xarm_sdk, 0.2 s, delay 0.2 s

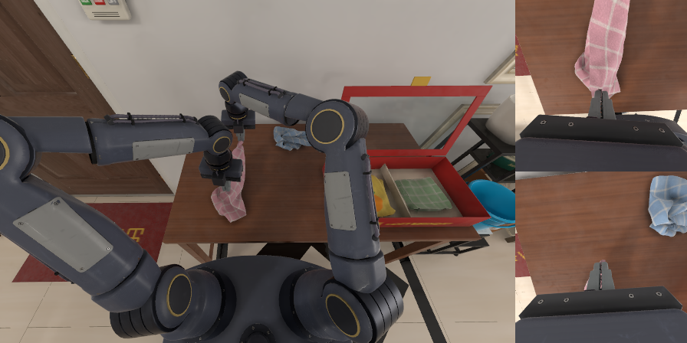R 580 65 128, 14 0 -99, 1 -100 0, 2. L 363 100 123, 0 0 -100, -12 -99 0, 2. Base. Head 0 54. Camera 46 1 650, 58 0 -81, 0 -100 0
right.set_servo_cartesian([580.5, 64.8, 127.8, 179.9, -8.2, 0.7])
right.set_gripper_position(15)
left.set_servo_cartesian([362.5, 100.2, 123.0, 179.9, 0.2, -7.1])
left.set_gripper_position(12)
base.move(0.0, 0.0, 0.0)
head.move(0.1, 54.3)

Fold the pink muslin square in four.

right.set_servo_cartesian([569.4, 71.6, 191.7, 179.9, -8.6, 0.1])
right.set_gripper_position(12)
left.set_servo_cartesian([348.4, 92.7, 189.8, 179.8, 0.2, -0.2])
left.set_gripper_position(0)
